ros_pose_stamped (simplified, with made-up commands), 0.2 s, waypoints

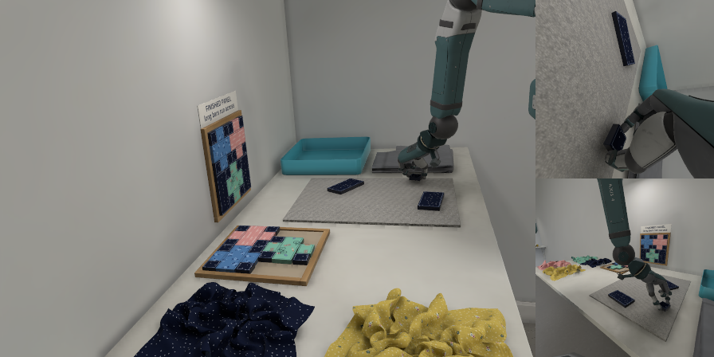R 218 -547 35, -32 -40 -86, 78 -62 0, 20, tips 15 22 125, 15 69 125, 6 44 72. Base. Camera 685 837 518, 0 -95 -30, -99 3 -10
pose: {position: {x: 0.2182, y: -0.5467, z: 0.0350}, orientation: {x: 0.868, y: 0.419, z: -0.239, w: 0.117}}
gripper: {position: 0.0198}
thumb: {thumb_x: 0.0149, thumb_y: 0.0215, thumb_z: 0.1247}
index: {index_x: 0.0153, index_y: 0.0686, index_z: 0.1253}
middle: {middle_x: 0.0064, middle_y: 0.0440, middle_z: 0.0723}
base: {forward: 0.0000, left: 0.0000, turn_left: 0.000}

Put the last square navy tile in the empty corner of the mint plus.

pose: {position: {x: 0.2353, y: -0.5296, z: 0.0546}, orientation: {x: 0.867, y: 0.429, z: -0.226, w: 0.112}}
gripper: {position: 0.0169}
thumb: {thumb_x: 0.0150, thumb_y: 0.0233, thumb_z: 0.1244}
index: {index_x: 0.0153, index_y: 0.0670, index_z: 0.1249}
middle: {middle_x: 0.0064, middle_y: 0.0440, middle_z: 0.0722}
